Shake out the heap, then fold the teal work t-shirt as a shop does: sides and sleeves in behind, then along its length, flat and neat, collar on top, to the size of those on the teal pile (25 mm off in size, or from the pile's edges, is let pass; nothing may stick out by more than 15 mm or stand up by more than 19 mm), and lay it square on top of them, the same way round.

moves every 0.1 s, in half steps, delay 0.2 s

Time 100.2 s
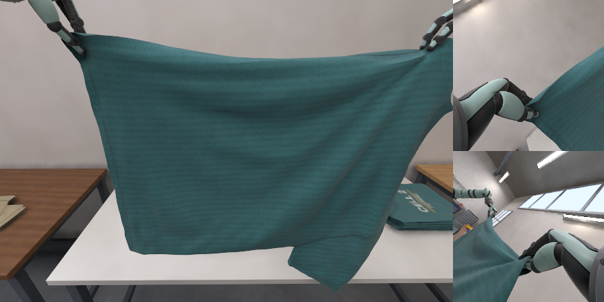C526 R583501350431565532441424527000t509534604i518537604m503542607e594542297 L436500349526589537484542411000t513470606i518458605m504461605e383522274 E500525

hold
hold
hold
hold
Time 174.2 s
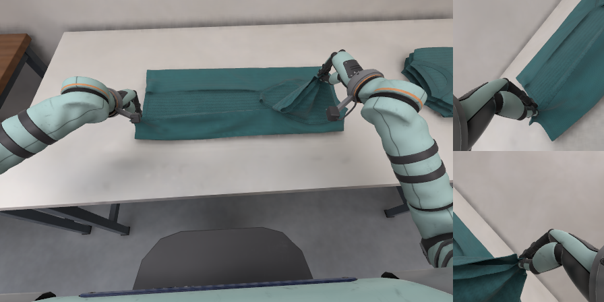C562 R556595356490584553484446583000t513530605i518540605m503537604e600604259 L434622344500600501497501400000t513467605i518459605m503461604e379579268 E497556

R495518550480504495500 L497502518492500500500
R495524548480504495500 L499504516492500500500
R493528546480502497500 L499506514492500500500
R494530544482502497500 L499508514492500500500
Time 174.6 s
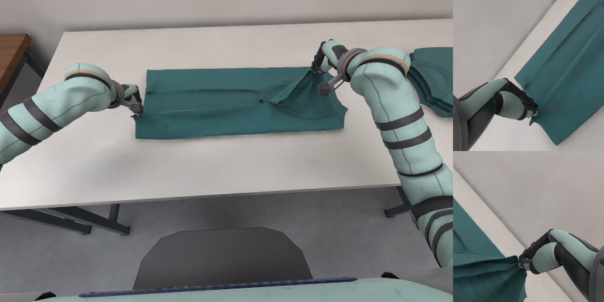C562 R555600367494592538485462591000t513530605i518540605m503537604e596600272 L434623348500600495497495400000t513467605i518459605m503461604e382578272 E497556

R496534542482504495500 L499508514492500500500
R496536538482504495500 L497508512492500500500
R494536534482504497500 L497510510492500500500
R496538530484504497500 L499510510492500500500t505470484
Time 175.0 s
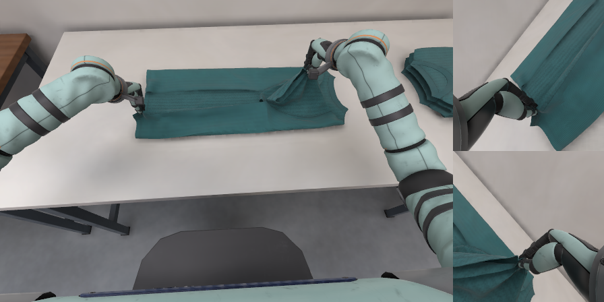C562 R554608377497597524486476596000t513530605i518540605m503537604e591596281 L433626351500599488497488401000t512465605i518459605m503461605e385578275 E497556

R497540526486504497500 L498512508492500502500
R497542526486506497500 L498514508492500502500t505470484
R497546524486506497500 L500512508494500500500
R497548520486506497500 L500514508494500500500
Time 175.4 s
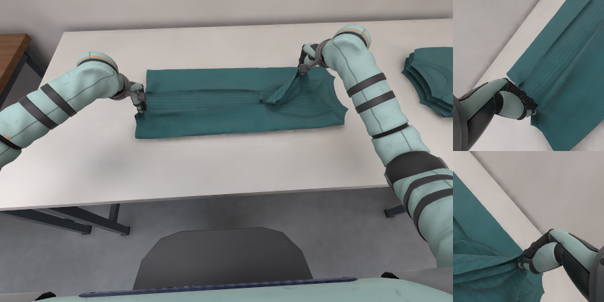C562 R554618383499599512490488599000t513530605i518540605m503537604e585593288 L433629353499598481497481402000t511464605i518459605m503460605e388579278 E497556

R499548518488504497500 L500514506494500500500
R497540512490504497500 L500512504494500500500
R500526506492504498500 L500508502
R500512502
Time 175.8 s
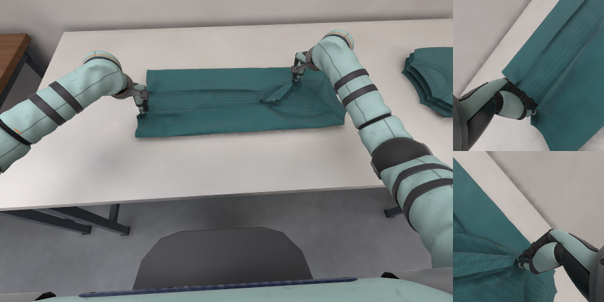C562 R554629387500600501493499600000t513531605i518540605m503537604e579591293 L433633355500597476497476403000t511464605i518459605m503460605e391579280 E497556

hold
hold
hold
L500498498
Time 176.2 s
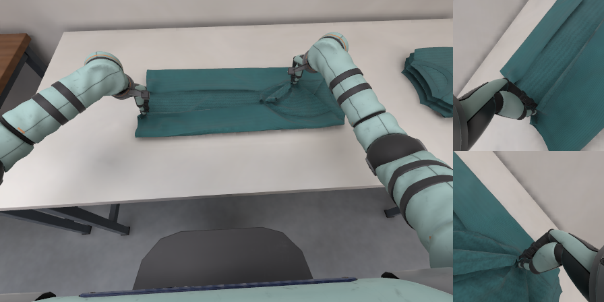C562 R554631388501600500494500600000t513531605i518540605m503537604e577591294 L433633355500597476497476403000t511464605i518459605m503460605e391580281 E497556

hold
R500496496 L500498496
hold
hold
L500496498498500500500
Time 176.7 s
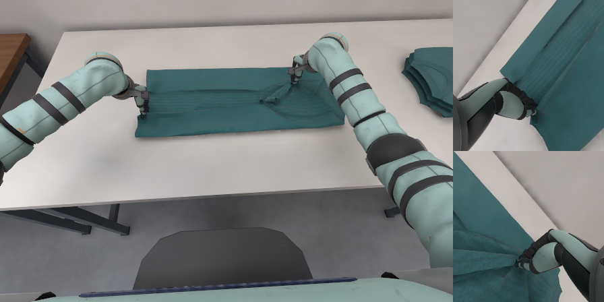C562 R554631387501600500494500600000t513531605i518540605m503537604e577591294 L433634355500597476497476403000t511464605i518459605m503460605e391580280 E497556

hold
L502496502
R500498500498500502500 L502494506
R500502502494500502500 L501494512496498502500
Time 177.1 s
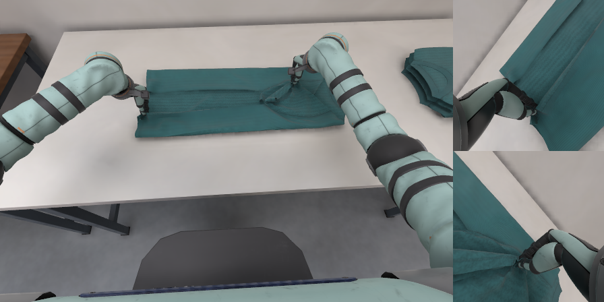C562 R554631387501600500494500600000t513531605i518540605m503537604e577591294 L433634355500597475497475403000t511464605i518459605m503460605e392580281 E497556

R500504502492500500500 L501494518494498502500
R500506504492500500500 L503496522494500500500
R500504504492500500500 L503500522494500500500
R500504502492500500500 L503502518
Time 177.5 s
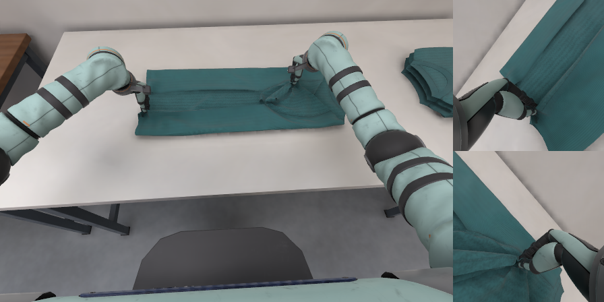C562 R554632388500600496494504600000t513531605i518540605m503537604e576589295 L434633358499596473498473404000t511464605i518459605m503460605e394579284 E497556

R500502500494500500500 L503504512498500502500
L504502506
R500496498 L500498500500500500500
R500496498
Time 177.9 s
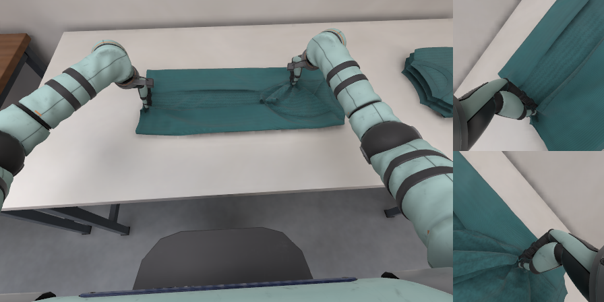C562 R554634389500599490494510599000t513531605i518540605m503537604e573586298 L435634362499595469498469405000t511464605i518460605m503460605e400578288 E497556

hold
L500498498
hold
L500496500
L498496502
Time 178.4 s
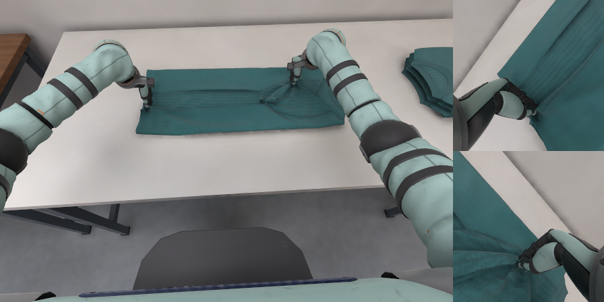C562 R554634389500600490494510599000t513531605i518540605m503537604e573586298 L434635362499595469498469405000t511464605i518460605m503460605e400578288 E497556

L496498506
L495498510
L495496510
L496496506
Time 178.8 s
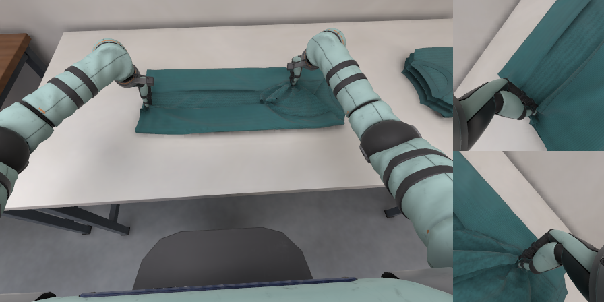C562 R554634389500600490494510599000t513531605i518540605m503537604e573586298 L434635364499595469498469405000t511464605i518460605m503460605e400578289 E497556

L496496502
L498496500
hold
hold
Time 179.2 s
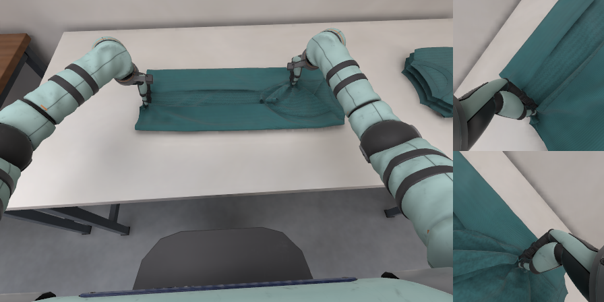C562 R554634389500600490494510599000t513531605i518540605m503537604e573586298 L433635365499595469498469405000t511464605i518460605m503460605e402578289 E497556

hold
Lm501508495
Rt502522490i498489494m501499498 Lt504480490i498512494m501502497
Rt500505497i500506500m500511501 Lt502499498i500494501m500491500
Rt500492500i500515501m499522503 Lt501514501i500484501m499485501
Rt499489500i499518501m500519502 Lt502517501i500483501m499488500
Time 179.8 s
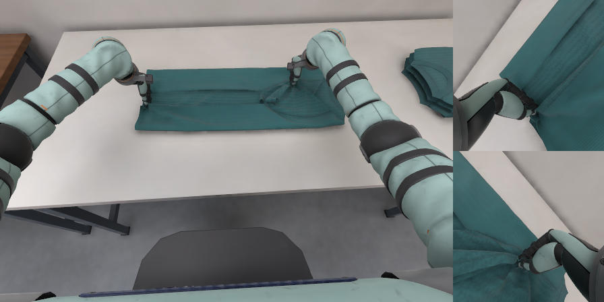C562 R554634389500600490494510599000t514531605i519542605m504539604e573586298 L433635366499595469498469405000t511464604i518459605m504457605e402578290 E497556

Rt500487500i498515499m500513500 Lt502518500i499483499m500488500
Rt500493500i499506499m501504499 Lt501508499i499493499m500495499
Rt500498500 Lt500502500i499499500m500497500
Lt500499500i500502500
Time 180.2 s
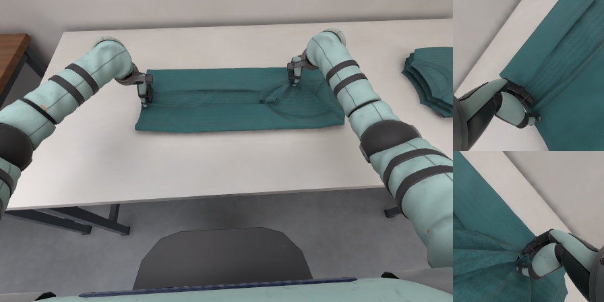C562 R554634389500599490494510599025t513521604i517559605m503558605e573586298 L433635365499595469498469405027t513481604i518441605m504442605e402578290 E497556

hold
Ri500499501 Lt500499500
Lt500499500
hold
hold
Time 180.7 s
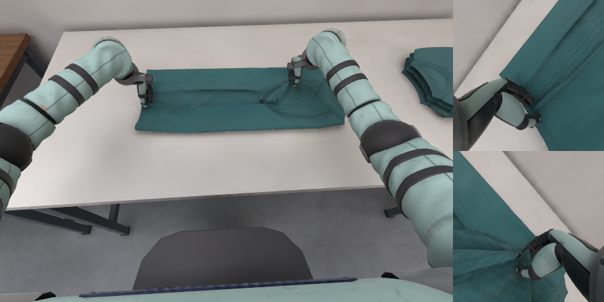C562 R554634389500600490494510599025t513521604i517558606m504558605e573586298 L433635365499595469498469405025t513479604i518443605m504442605e402578290 E497556

hold
hold
L500494498
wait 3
R500496506506500500500 L500496506506502500500
R497494516512500501500 L497494514510502501500
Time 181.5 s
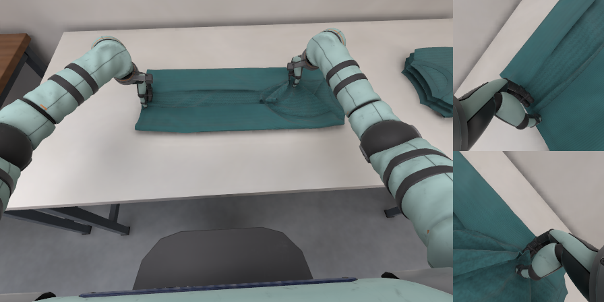C562 R554634389500600490494510599024t513521604i517557606m504558605e573586298 L433634366499595469498469405024t513479604i518443605m504442605e402578290 E497556

R497488524518500501500 L495492522516500499500
R499482526524498501500 L495488526520500499500
R501472524524496501500 L495478524520500501500
R503464518522494503500t500497500i500503500m500502500 L493466520520500501500t500503500i500496500m500497500
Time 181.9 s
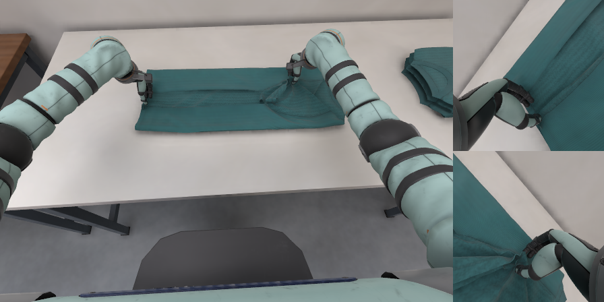C562 R553633394500600500494500600024t513521604i517557606m504558605e573586298 L432634370500597478497478403024t513479604i518443605m504442605e401578289 E497556

R503460510518492503500t500492500i500508500m500508500 L493460512518500501500t500508500i500492500m500492500
R504460502514488503500 L494460504514502499500
R508462498508486502500 L490464497512504499500m500495500
R512462497504486500500 L490466495510504501500e480486491
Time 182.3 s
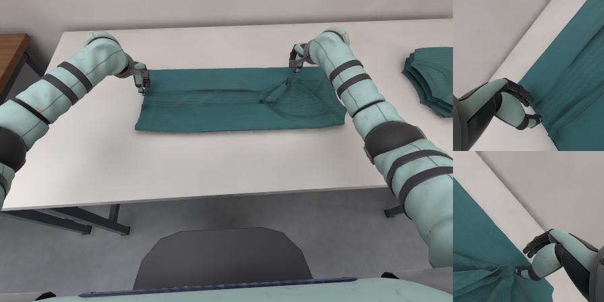C562 R554626399498599515488485598033t513517604i517562606m504562605e577587297 L431627375499600491497491400033t513483604i518438605m504437605e398577288 E497556

R516462495502486500500 L490464493508504500500
R520462493500484502500 L490464493508504498500
R525462489502484502500 L490466491510504499500
R527464485502484500500 L491466489510506501500
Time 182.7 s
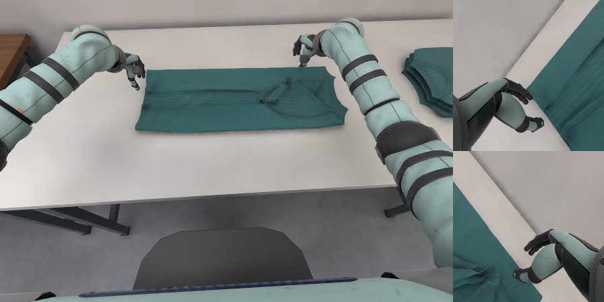C562 R557618398496598518478482596040t513513604i517565606m504566605e582584297 L429620375500600499493499400040t513487604i518435605m504434605e393574285 E497556

R531464482502484500500 L489466487508506500500
R531466480502486500500 L489468485508504498500
R527472481500488502500 L491474485506502498500
R521478485500492502500 L493480488504502500500
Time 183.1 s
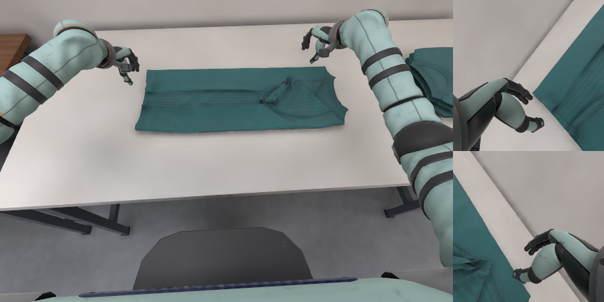C562 R563611395494598519466480592040t513513604i517565606m504566605e589583294 L426613373500600506489506401040t513487604i518435605m504434605e387572281 E497556

R511488491500496500500 L496490492502502500500
R502496494
hold
R500496498 L500496498
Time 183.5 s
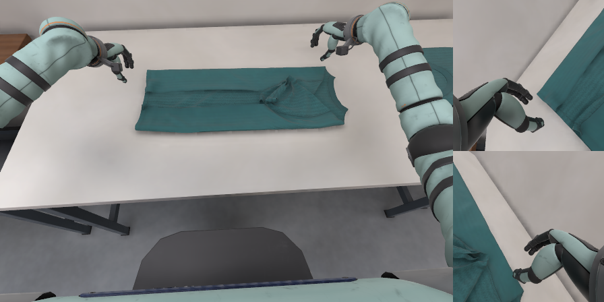C561 R566607393492598519461480590040t513513604i517565606m504566605e591582293 L425610372501600509488509401040t513487604i518435605m504434605e385572280 E497556

R500496496t500498500i500503500m500502500
R497496490502498502500t500492500i500508500m500508500
R491498481502496502500t500488500i500512500m500512500
R485498473504494502500
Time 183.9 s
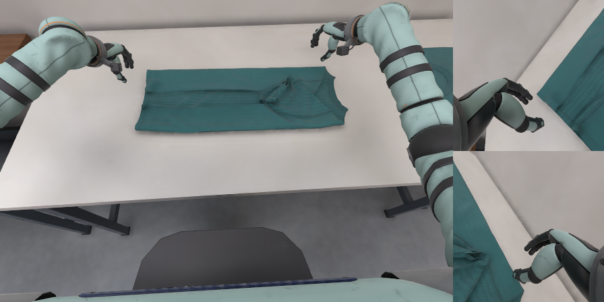C562 R566607392492598519461479590045t513511604i517568606m504568605e592583292 L425610371501600509488509401040t513487604i518435605m504434605e385571280 E497556

R482500467506492504500
R480502465506490504500
R480504467506490504500
R482506469506490504500
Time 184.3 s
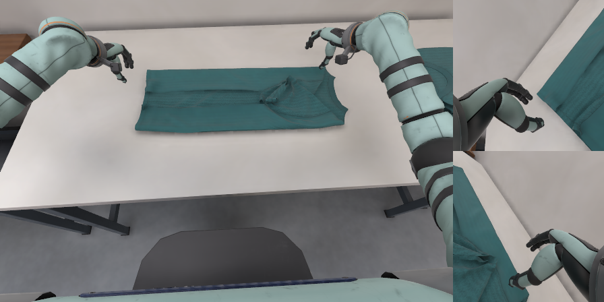C562 R562608387489597522457475587064t513501604i518577606m504578605e594586289 L425610371501600509488509401040t513487604i518435605m504434605e385571280 E497556

R482508471506490504500
R482508471504490504500
R481510473504492504500
R481510475506492504500
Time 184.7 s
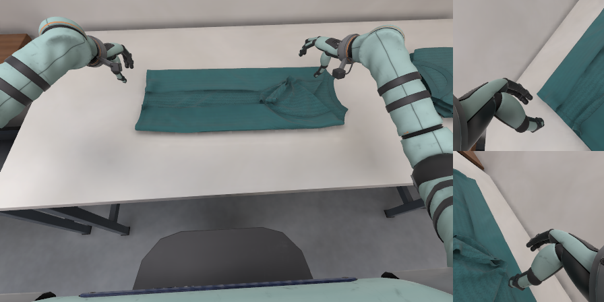C562 R558610381485595526452470582064t513501604i518577606m504578605e596590283 L425610372501600509488509401040t513487604i518435605m504434605e385571280 E497556

R483512477506490504500
R483512479506490504500
R483512479506490504500
R483512483506492504500
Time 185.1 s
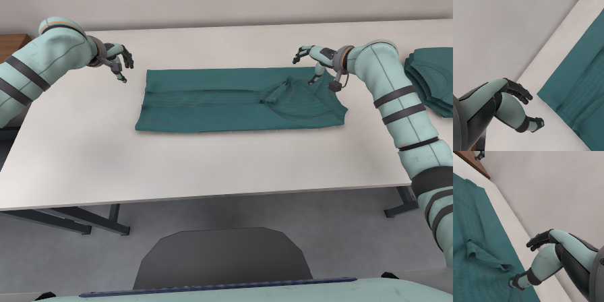C562 R553613376480594529447465577064t513501604i518577606m504578605e596595278 L425610372501600509488509401040t513487604i518435605m504434605e385571280 E497556

R485514485506492504500
R485514487504490504500
R485516487504490504500
R485522489504492504500
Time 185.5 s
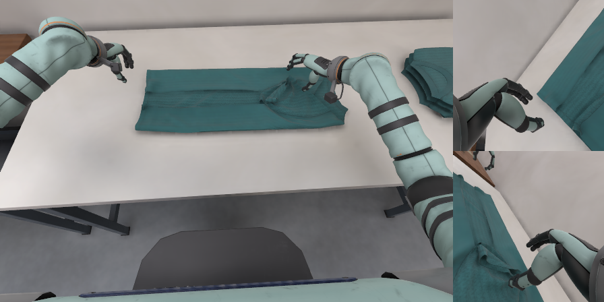C562 R549616373476592531443461572064t513501604i518577606m504578605e595598275 L425610372501600509488509401040t513487604i518435605m504434605e385571280 E497556

R484528491504492504500
R486530491504492504500
R486530491504492504500
R486526493504492504500
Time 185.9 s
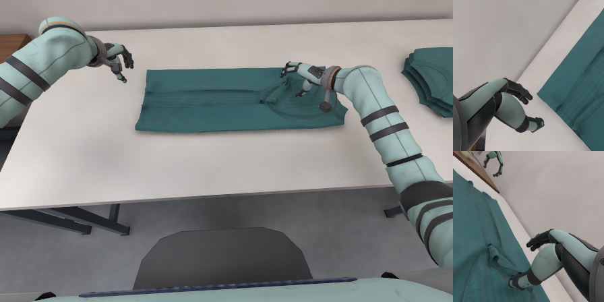C562 R546622372471590532440457567064t513501604i518577606m504578605e593600274 L425610372501600509488509401040t513487604i518435605m504434605e385571280 E497556

R484522495504492502500
R482514497502494502500
R478506501500496502500
R475502511
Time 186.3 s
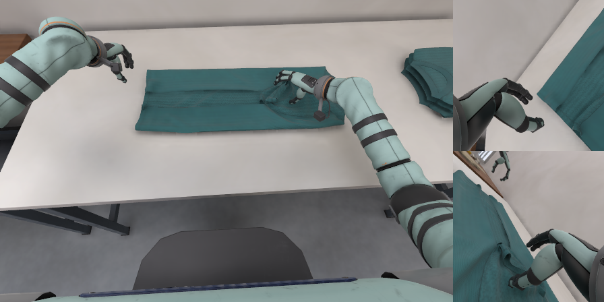C562 R542628371467589533437454562064t513501604i518577606m504578605e590603273 L425610372501600509488509401040t513487604i518435605m504434605e385571280 E497556

R475500517
R473498519
R473496517
R475490517
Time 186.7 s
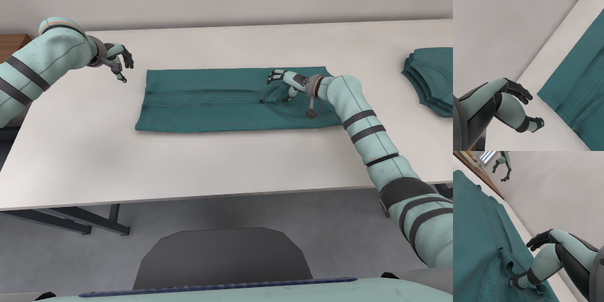C562 R536630375466588532436453561064t513501604i518577606m504578605e585603277 L425610372501600509488509401040t513487604i518435605m504434605e385571280 E497556

R475486517
R475486515502500500500
R475486515
R475490517
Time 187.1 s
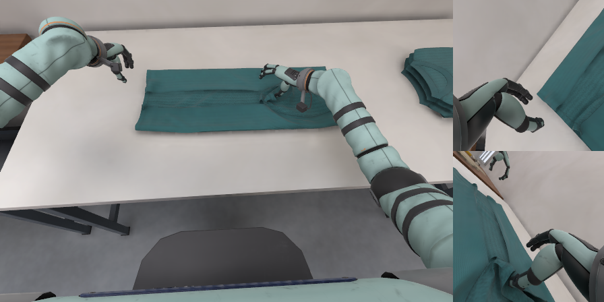C562 R530628379466588532436453561064t513501604i518577606m504578605e581601282 L425610372501600509488509401040t513487604i518435605m504434605e385571280 E497556

R475494517
R475498517
R473498517
R475496515
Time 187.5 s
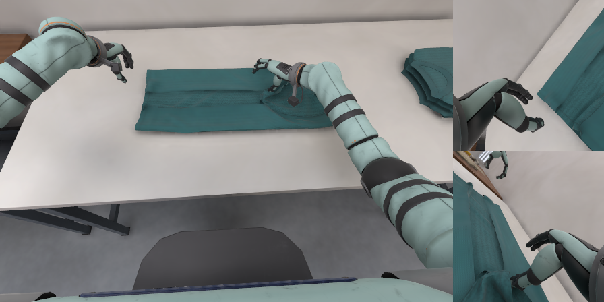C562 R525627384466588532436453561064t513501604i518577606m504578605e576599287 L425610372501600509488509401040t513487604i518435605m504434605e385571280 E497556

R477494513
R477486513
R477478511t500503500i500499500m500497500
R481472509t500509500i500494500m500492500
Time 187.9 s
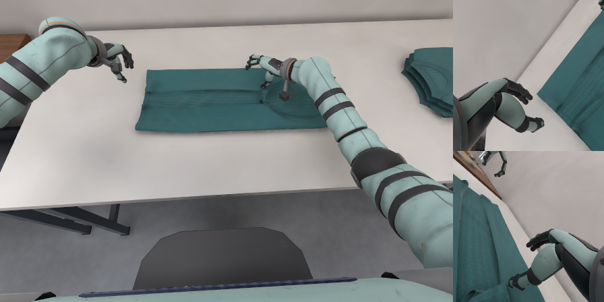C562 R520627387466588532436453561064t513501604i518577606m504578605e572597290 L425610371501600509488509401040t513487604i518435605m504434605e385571280 E497556

R486470503498498498500t500512500i500490500m500488500
R488472499496496496500t500505500i500490500m500493500
R488474495496494494500t500504500i500497500m500495500
R490474491496492492500t500499500m500499500
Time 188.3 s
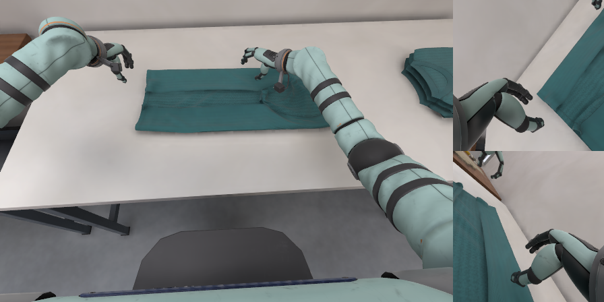C562 R516622389466589531435454561048t513509604i517570606m504569605e570594293 L425610371501600509488509401040t513487604i518435605m504434605e385571280 E497556

R493476490494494492500t500508499i500497499m500497499
R493474488494494494500t500501500i500498500m500498500
R493474484494492494500t500506500i500496500m500497500
R493476480494492492500t500499500i500499500m500500501
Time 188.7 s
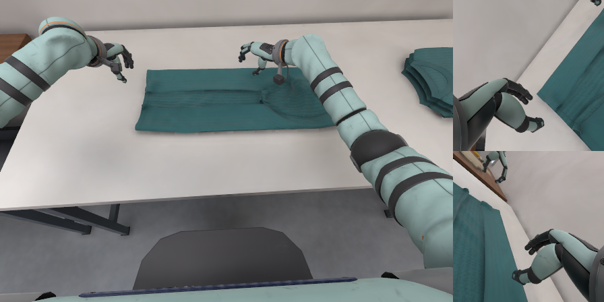C562 R514617388470592526430460559041t513513604i517567605m504566605e570591296 L425610371501600509488509401040t513487604i518435605m504434605e385571280 E497556

R493476478494494492500
R495474474494494492500
R496476470494492492500
R496476468494492494500
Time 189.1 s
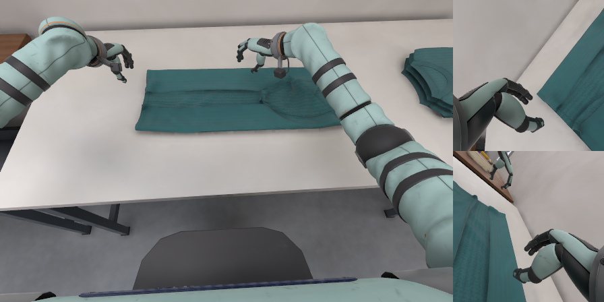C562 R512613384475595520425467557039t513513604i517565605m504566606e572589297 L425610371501600509488509401040t513487604i518435605m504434605e385571280 E497556

R496476464494492494500
R496478458494492494500
R498478458494492494500
R500480464494494494500
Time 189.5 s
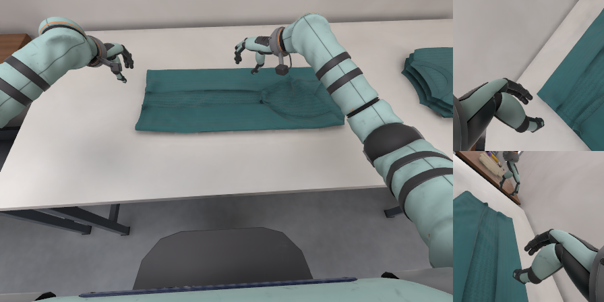C562 R511607375479597515419475553040t513513604i517565605m504566606e576587297 L425610371501600509488509401040t513487604i518435605m504434605e385571280 E497556

R502486472496496496500
R501492484498498498500
hold
hold
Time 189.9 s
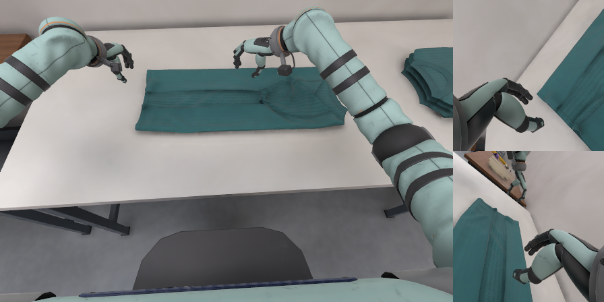C562 R510605370482598511417479552040t513513604i517565605m504566606e579586297 L425610371501600509488509401040t513487604i518435605m504434605e385571280 E497556

hold
B500504496
B499514484
B498528468
B497540453
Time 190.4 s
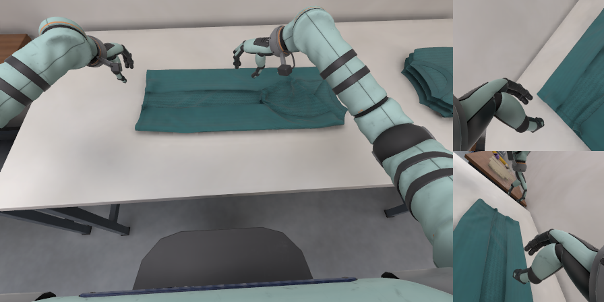C562 R510605369482598511417479551040t513513604i517565605m504566606e577586295 L425610371501600509488509401040t513487604i518435605m504434605e383571281 E497556

B497550442
B497555436
B497556436
B497552441
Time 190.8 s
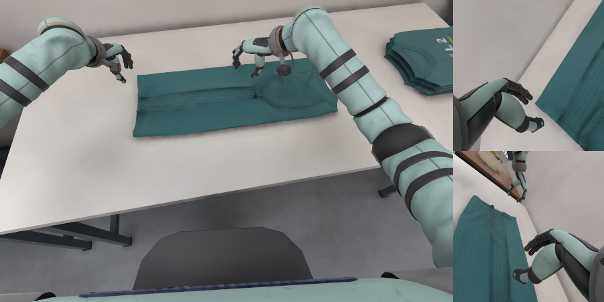C561 R510605369482598511417479551040t513513604i517565605m504566606e577586295 L424610372501600509488509401040t513487604i518435605m504434605e383571282 E497556

B497543449
B498531463
B499517480
hold
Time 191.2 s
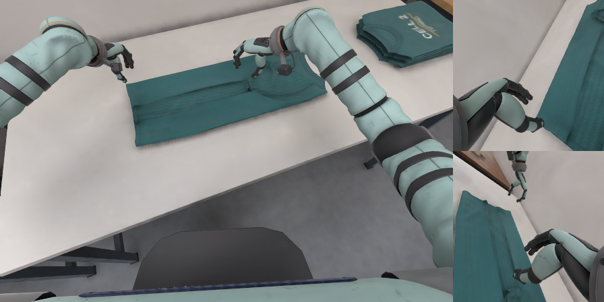C561 R511605370483598511417479551040t513513604i517565605m504566606e580586297 L426610372502600508488509401040t513487604i518435605m504434605e387572280 E497556

hold
hold
hold
hold
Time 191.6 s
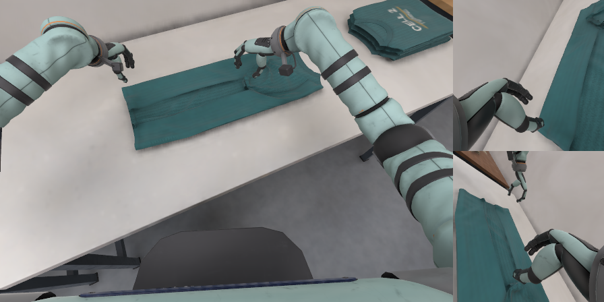C562 R511605369482598511417479552040t513513604i517565605m504566606e579586296 L426610372501600508488509401040t513487604i518435605m504434605e386571280 E497556

hold
hold
hold
hold
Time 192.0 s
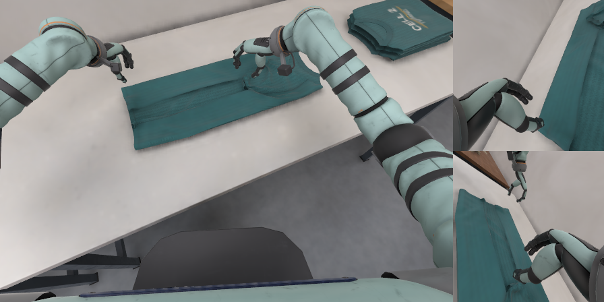C562 R510605369482598511417479551040t513513604i517565605m504566606e579586297 L425610371501600509488509401040t513487604i518435605m504434605e386571280 E497556

hold
hold
R500494498e500504506 L500494498e500504504
Re502508508 Le498508506
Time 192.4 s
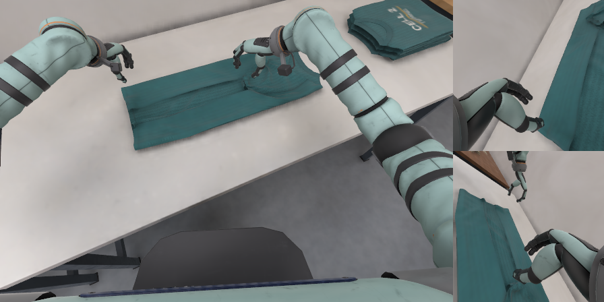C562 R510605369482598511417479551040t513513604i517565605m504566606e579586297 L425610371501600509488509401040t513487604i518435605m504434605e385571280 E497556

Re503514512 Le496512508
R502494498e505516514 L502492498e494514508
Re505522518 Le491520510
Re505524520 Le489520511
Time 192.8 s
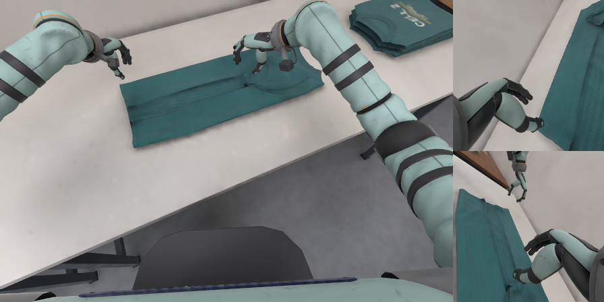C562 R510602368482598511417479551040t513513604i517565605m504566606e580585297 L425607370501600509488509401040t513487604i518435605m504434605e384570279 E497556

Re507524522 Le489522513
Re507524524 Le489522513
Re505526524 Le491524514
Re505524524 Le491524516
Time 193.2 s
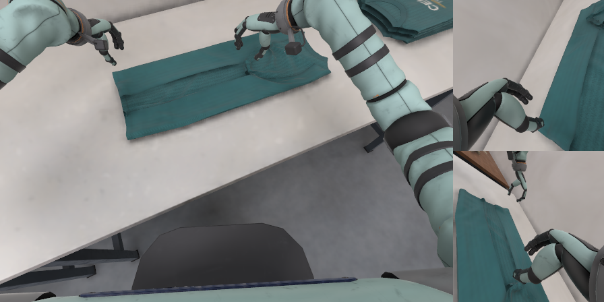C564 R510592364482598511417479552040t513513604i517565605m504566606e582581296 L425597366501600509488509401040t513487604i518435605m504434605e382565277 E497556

Re505522524 L500496498e491522516
Re503520522 Le493520514
R500498498e501516518 Le495518514
Re501514516 L502498498e497516512
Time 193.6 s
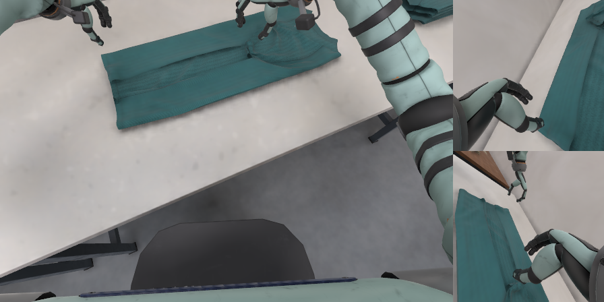C567 R511580357482598511417479552040t513513604i517565605m504566606e585576296 L426585360501600509488509401040t513487604i518435605m504434605e379559274 E497556

Le499512510
R502498498
R502498498
L500498496
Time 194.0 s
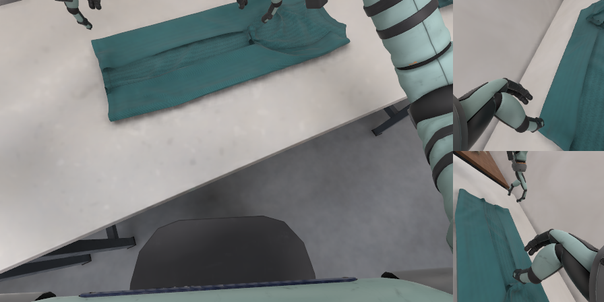C569 R511574354482598511417479552040t513513604i517565605m504566606e586572295 L426580356501600509488509401040t513487604i518435605m504434605e379555272 E497556

hold
hold
hold
E512492
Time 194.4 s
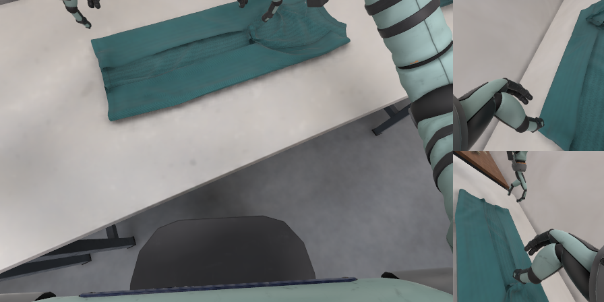C569 R511575354482598511417479552040t513513604i517565605m504566606e586572295 L426580357501600509488509401040t513487604i518435605m504434605e379555272 E497556

E537475
E564457
E577448
E567455
